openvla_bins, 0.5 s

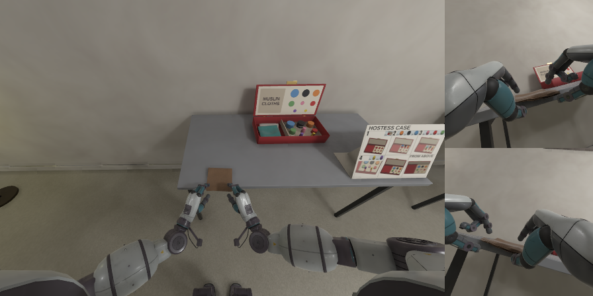R 39 224 768, -47 -25 84, 0 -96 -28, 25, tips 21 27 153, 22 90 155, 9 54 92. L -78 226 769, 46 -24 85, 1 96 27, 25, tips 21 -27 153, 22 -90 154, 9 -54 93. Base. Head 0 48. Camera 733, 0 -67 -74

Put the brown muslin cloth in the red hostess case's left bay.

127 119 145 135 128 128 56 128 128 128 128 128 128 128 128 128 128 119 145 135 127 127 56 128 128 128 128 128 128 128 128 128 128 128 128 128 128
